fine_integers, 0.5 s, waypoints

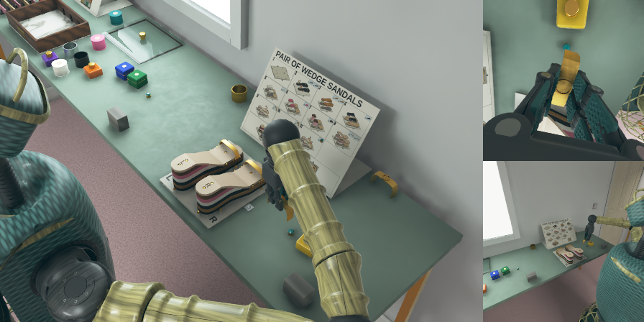R 616 -218 131, 9 2 -100, -99 5 -9, 20. Base. Camera -39 -826 1138, 46 54 -70, 76 -65 0
61557,-21788,13107,-21108,22086,-726,2047,0,0,0

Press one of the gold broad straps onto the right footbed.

64463,-6203,12585,-21163,21377,-1005,962,1,0,-1
